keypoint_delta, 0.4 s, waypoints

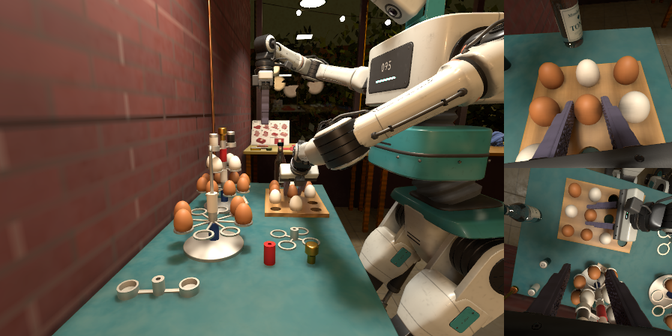R 47 31 978, 0 100 0, 0 0 -100, 56. L 156 305 986, -2 71 71, 100 0 4, 43. Base. Camera 339, 0 21 98, 100 1 0

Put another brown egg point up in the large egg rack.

R500500500500500504500500495 L467407382492500501501500500 B500500500
